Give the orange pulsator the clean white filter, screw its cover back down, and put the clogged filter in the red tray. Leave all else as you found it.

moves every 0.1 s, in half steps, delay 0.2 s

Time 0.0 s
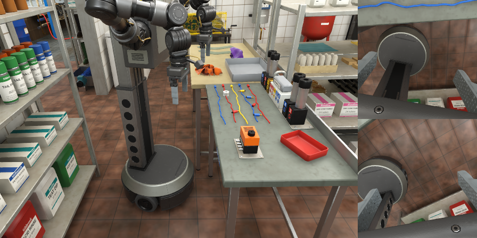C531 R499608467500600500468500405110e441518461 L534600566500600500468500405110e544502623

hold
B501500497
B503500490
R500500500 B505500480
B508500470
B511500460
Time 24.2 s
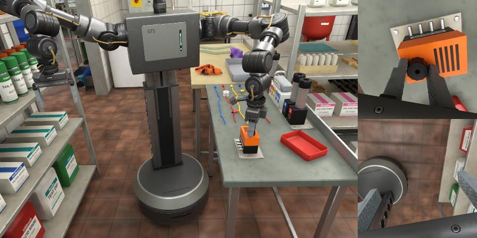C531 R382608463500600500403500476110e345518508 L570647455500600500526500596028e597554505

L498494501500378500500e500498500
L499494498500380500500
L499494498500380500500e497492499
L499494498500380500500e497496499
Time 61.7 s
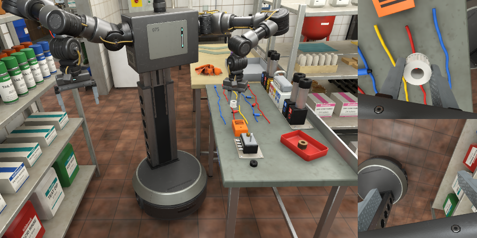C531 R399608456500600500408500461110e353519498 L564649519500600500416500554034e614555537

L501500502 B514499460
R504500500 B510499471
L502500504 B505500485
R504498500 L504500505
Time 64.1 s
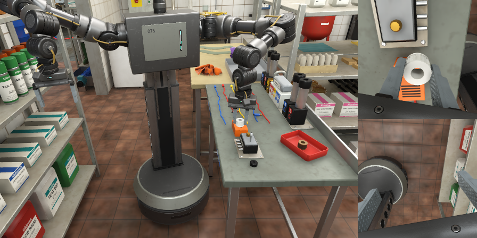C531 R382608463500600500403500476110e345518508 L565648476500600500403500524034e607555512

L521498456500474500500e485496487
L512498474500484500500e489492492
L504500489
hold
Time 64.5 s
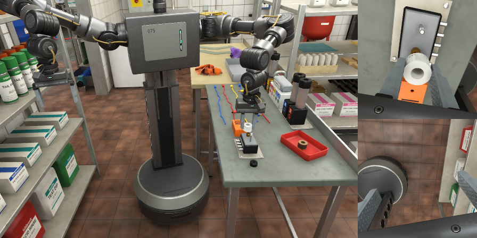C531 R382608463500600500403500476110e345518508 L570648466500600501400500504034e604555510

hold
hold
L501508502
L501516502
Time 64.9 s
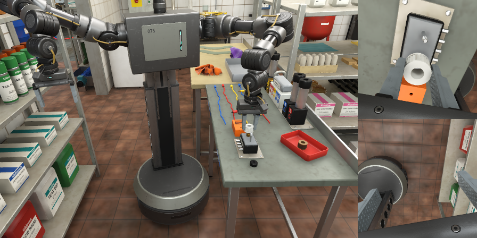C531 R382608463500600500403500476110e345518508 L570648465500600501400500503034e604555509

L501518502
L500516500
L500516500
L500518500
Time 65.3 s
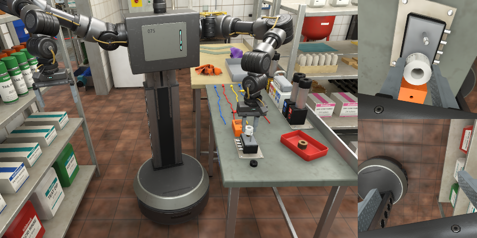C531 R382608463500600500403500476110e345518508 L570651465500600501400500503034e604557509

L501520502
L501522502
L501522502500500500500
L503522501
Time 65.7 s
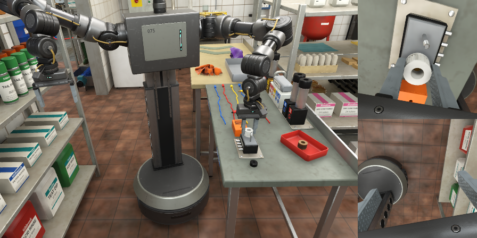C531 R381608463500600500403500476110e345518508 L570653465500600500400500503034e604559509

L503518501500500500500
hold
hold
L503510501
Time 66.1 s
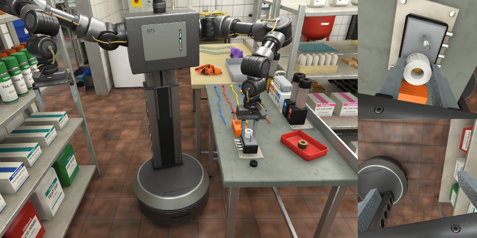C531 R381608463500600500403500476110e345518508 L570654465500600500400500503034e604559509

L503504501
L503502501
L503498501
hold
hold
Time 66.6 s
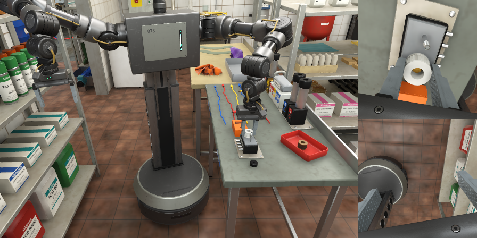C531 R381608463500600500403500476110e345518508 L570654465500600500400500503034e604559509

L501498502500500500516
hold
hold
hold
L500500500
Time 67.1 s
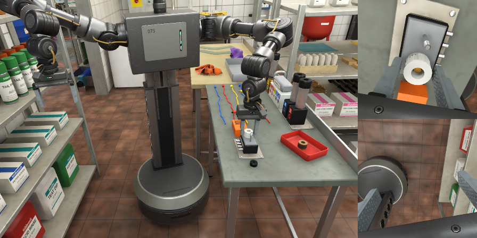C531 R382608463500600500403500476110e345518508 L570654465500600500400500503050e604559509

hold
L500484509500500500524
L498454528
L498446555e531460532
L496474584e536478538
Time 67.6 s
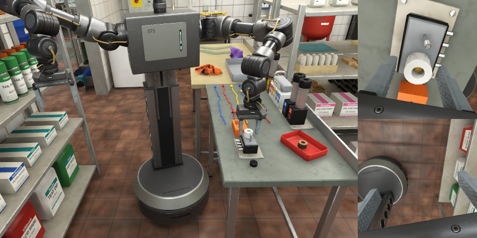C531 R382608463500600500403500476110e345518508 L570652466500600500400500503071e606557511

L496504602
L496516606
L496522593
L496528569
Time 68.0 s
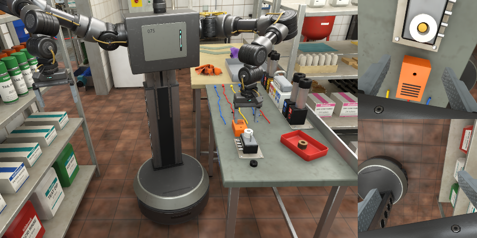C531 R381608463500600500403500476110e345518508 L569647483500600499400500503074e614555519

L496526542
L498516519
hold
hold
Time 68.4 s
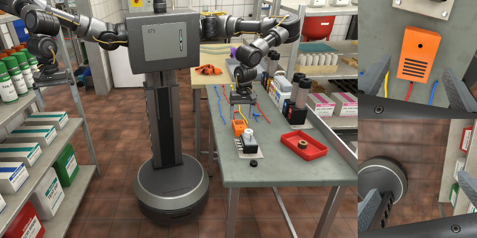C531 R382608463500600500403500476110e345518508 L569652496500600499400500503074e617559523

hold
L500526500
L500552500
L503564501e490538489
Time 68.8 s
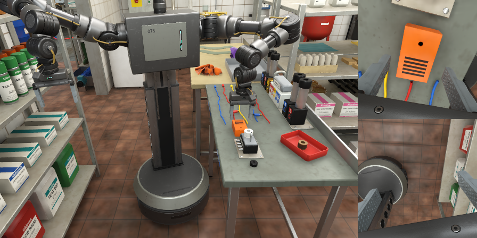C531 R382608463500600500403500476110e345518508 L569653496500600500400500503074e617560522

L502554499
L500540500
L500530500
L500520500
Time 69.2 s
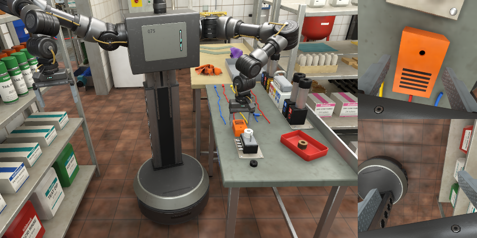C531 R382608463500600500403500476110e345518508 L569664496500600500400500503074e616567521

L500512500
hold
hold
L500498500500500500479
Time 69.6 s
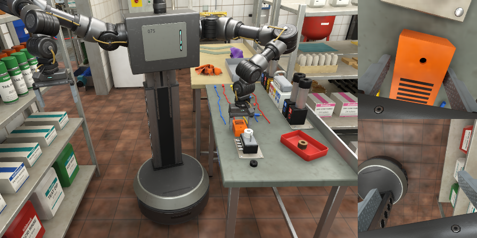C531 R382608463500600500403500476110e345518508 L569668496500600500400500503074e616569521

hold
L500500500
hold
hold
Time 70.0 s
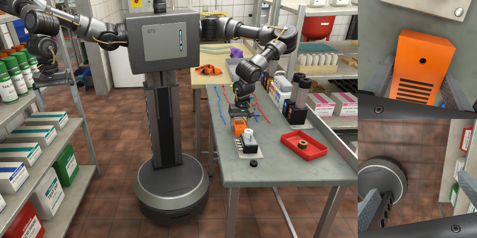C531 R382608463500600500403500476110e345518508 L569668496500600500400500503058e616569521

hold
L500454500500500500495
L500408496
L501386475
L502398454e484426490
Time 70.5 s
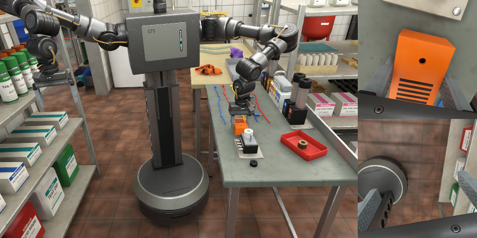C531 R382608463500600500403500476110e345518508 L569659495500600499400500503058e617563522

L502422421502500499500e469428473
L503444396e454438460
L503462387e446462453
L505468386e447474455
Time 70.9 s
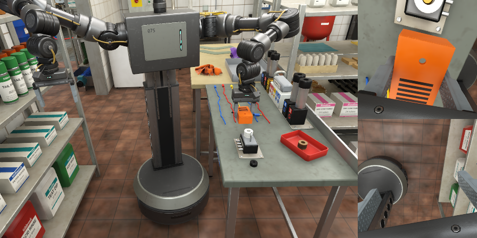C531 R382608463500600500403500476110e345518508 L569643482500600500400500503058e612550517

L504486407e450492457
L504502429
L501508462
hold
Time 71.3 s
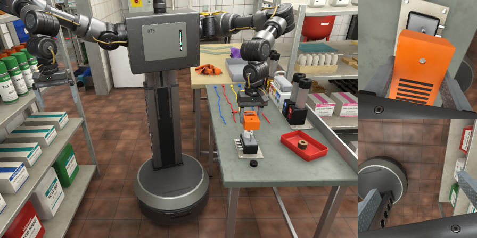C531 R381608463500600500403500476110e345518508 L570640462500600501400500503058e602547509

hold
hold
hold
hold
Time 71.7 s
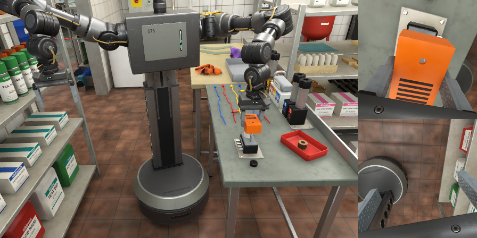C531 R382608463500600500403500476110e345518508 L570640461500600500400500503058e601548508

L500520500
L501538502
L501550502
L500546500
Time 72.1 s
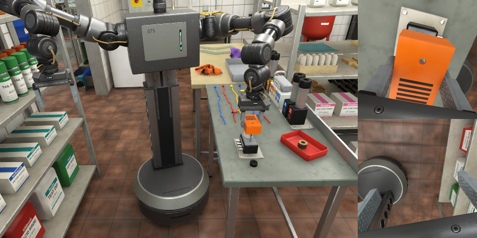C531 R381608463500600500403500476110e345518508 L570644461500600500400500503058e601550508

L500536500
L501526502
L500520500
L498518501
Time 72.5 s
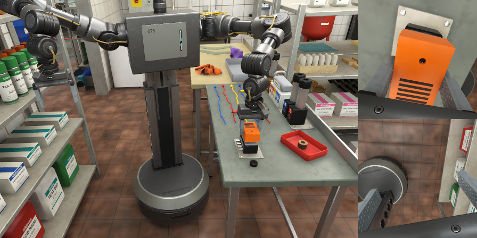C531 R382608463500600500403500476110e345518508 L570651461500600500400500503058e600555507

L498518501
L500516500
hold
hold
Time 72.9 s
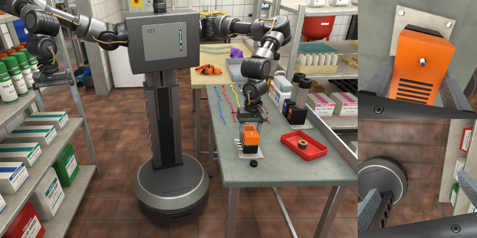C531 R382608463500600500403500476110e345518508 L570655461500600500400500503058e600558506

hold
L501504502500500500516
hold
hold
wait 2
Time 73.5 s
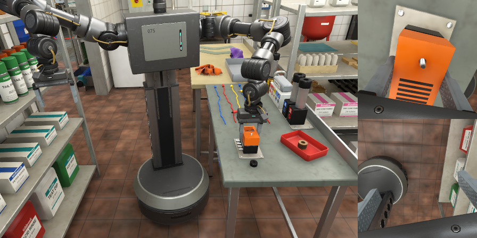C531 R381608463500600500403500476110e345518508 L570656461500600500400500503069e600558506

L500498500
L499478494e495478498
L499444485
L498430463
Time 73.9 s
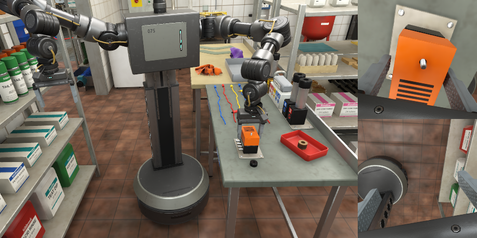C531 R382608463500600500403500476110e345518508 L570655461500600500400500503074e600557506

L496446437
L496476413
L495498402
L495526411500500500472
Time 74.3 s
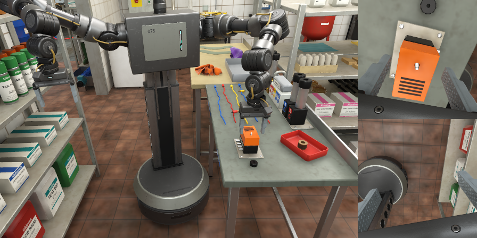C531 R382608463500600500403500476110e345518508 L570644449500600500400500503074e592552501

L496554428
L498568454
L500570478
L501554493
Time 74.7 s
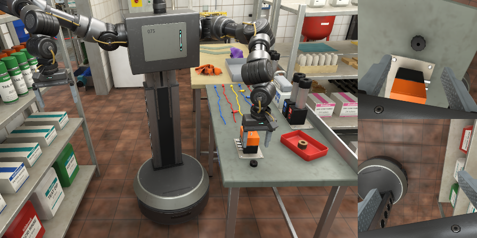C531 R381608463500600500403500476110e345518508 L569652435499600501400499503057e575561492

L502528499
hold
hold
hold
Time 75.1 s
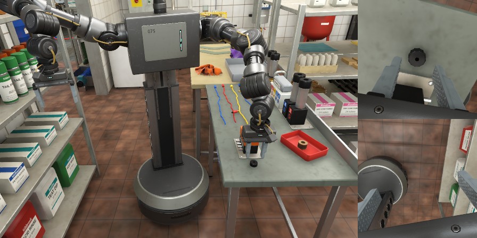C531 R382608463500600500403500476110e345518508 L569659434500600500400500503046e572567492

L500526500
L501550502
L501556502
L502536499
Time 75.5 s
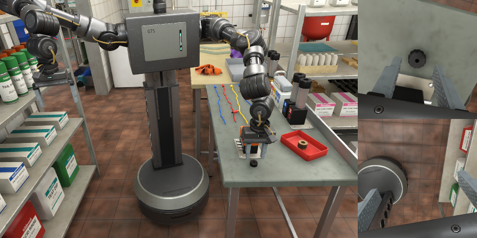C531 R381608463500600500403500476110e345518508 L569664434500600500400500503046e571571491

L500520500
L501510502
hold
L500500500
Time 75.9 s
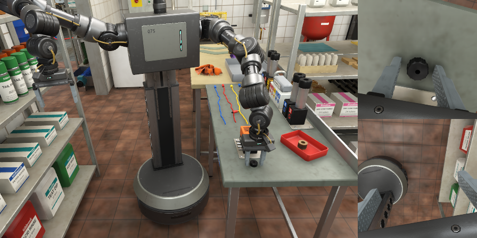C531 R381608463500600500403500476110e345518508 L569669434500600500400500503046e569575491

hold
L500500500500500500473
hold
hold
hold
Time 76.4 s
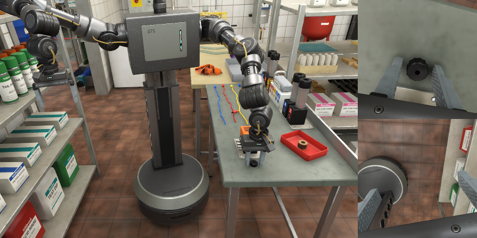C531 R381608463500600500403500476110e345518508 L569669434500600500400500503029e569575491

hold
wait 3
L500460500e515460504
L501420502500498500500
L503396510500492500500
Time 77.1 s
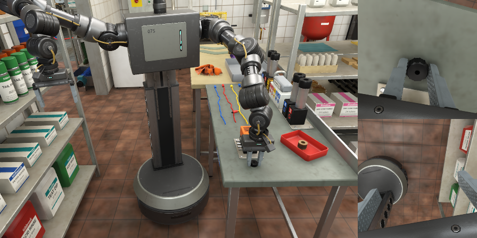C531 R382608463500600500403500476110e345518508 L569668434500600500400500503029e570573491

L500406527500484500500
L500422538500474500500
L502442546500468500500
L504464549503466501500
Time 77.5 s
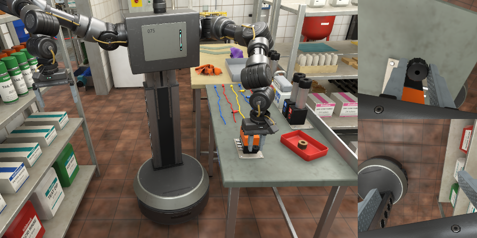C531 R381608463500600500403500476110e345518508 L569649438500600499400500492029e581558495

L504472549501464502500e552476530
L503476552501464502500
L502480550500466500500
L503492543500470500500
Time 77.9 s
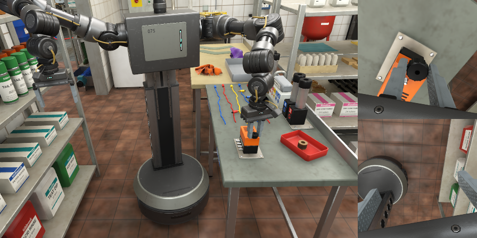C531 R382608463500600500403500476110e345518508 L570642448500600500405500469029e592553501

L502506532503476501500
L501510520
L499506507500496500500
hold
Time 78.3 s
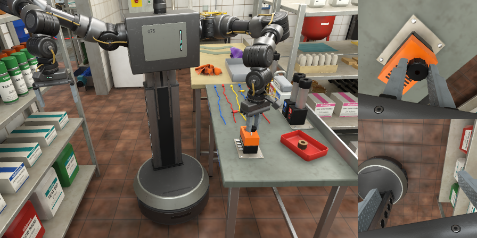C531 R382608463500600500403500476110e345518508 L570642455500600500412500453029e598554505

hold
hold
L500506500
L500512500
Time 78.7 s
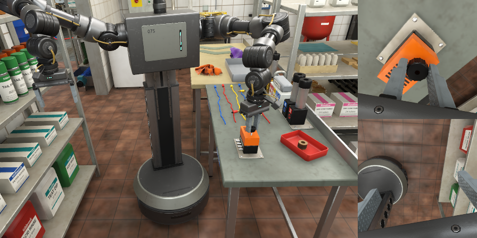C531 R381608463500600500403500476110e345518508 L570642455500600500412500453029e598554505

L500516500
L500516500
L500516500
L500514500500508500500
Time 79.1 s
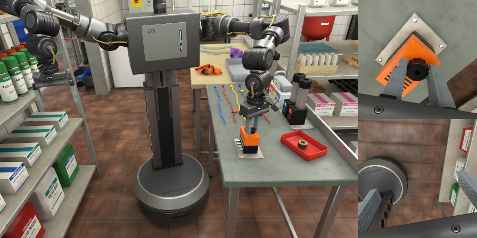C531 R382608463500600500403500476110e345518508 L570645455500600500412500453029e598556505

L500508500500544500500
L500502500500586500500e495482498
L500502500500612500500
L500502500500618500500
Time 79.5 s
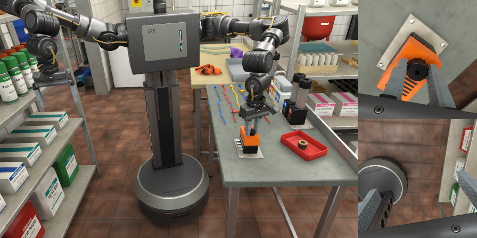C531 R382608463500600500403500476110e345518508 L570646455500600500402500480029e597555504

L500502500500616500500e489476496
L501502502500616500500
L501502502500616500500
L500502500500616500500
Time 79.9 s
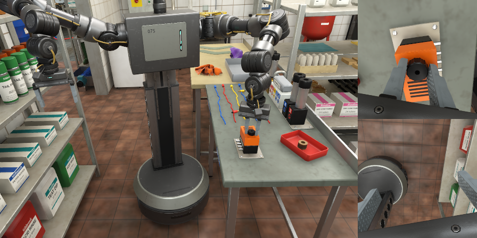C531 R381608463500600500403500476110e345518508 L570646455500600500418500557029e595550504

L500502500500616500500e495490498
L500502500500618500500
L500502500500618500500e500500500
L500502500500616500500
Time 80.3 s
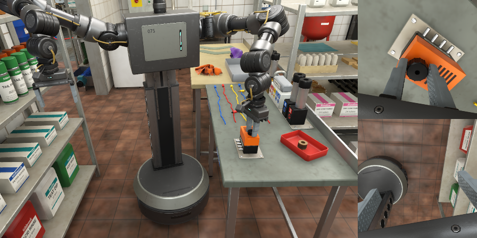C531 R382608463500600500403500476110e345518508 L570647455500600500485500599029e594547503

L502502499500616500500e503504501
L502502499500618500500e503504501
L502502499500618500500
L502504499500616500500e500500500
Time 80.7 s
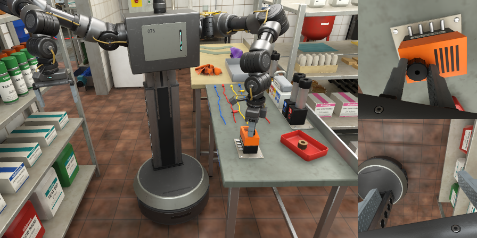C531 R381608463500600500403500476110e345518508 L570647455500600500561500579029e594548503

L502504499500616500500e503504501
L500504500500616500500e505508502
L500504500500616500500
L500504500500616500500e504500503
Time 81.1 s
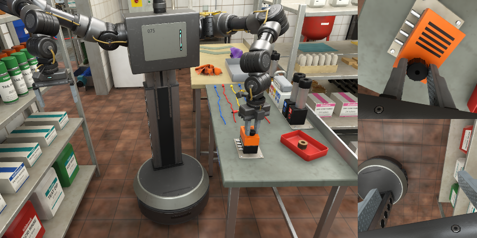C531 R381608463500600500403500476110e345518508 L570647455500600500599500510029e594548503

L500504500500618500500e503504501
L500504500500616500500e505508502
L500504500500616500500
L500504500500618500500e500500500
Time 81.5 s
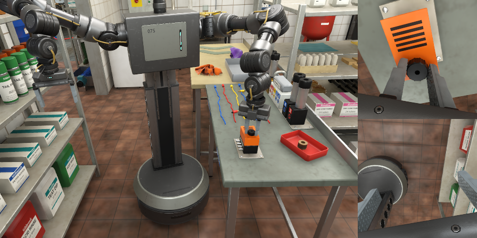C531 R381608463500600500403500476110e345518508 L570647455500600500577500436029e594547503

L500504500500618500500e500502500
L500504500500616500500e503504501
L500504500500618500500
L500504500500610500500
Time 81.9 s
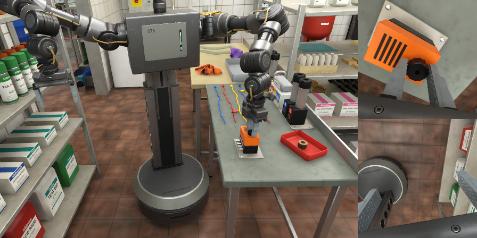C531 R381608463500600500403500476110e345518508 L570647455500600500505500400029e594547503

L500504500500572500500
L500504500500530500500
hold
L500504500500500500500
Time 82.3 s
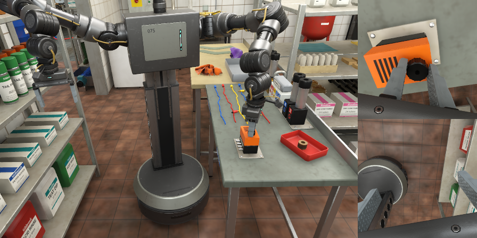C531 R381608463500600500403500476110e345518508 L570647455500600500455500411029e593545503

hold
L500504500500500500510
L500504500500498500509
hold
hold
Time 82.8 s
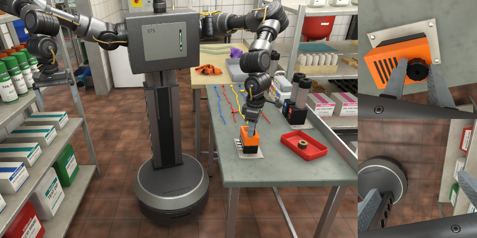C531 R381608463500600500403500476110e345518508 L570647455500600500455500411032e593545503

L500498500500476500500
L500498500500432500500
L501498502500396500500
L500498500500382500500
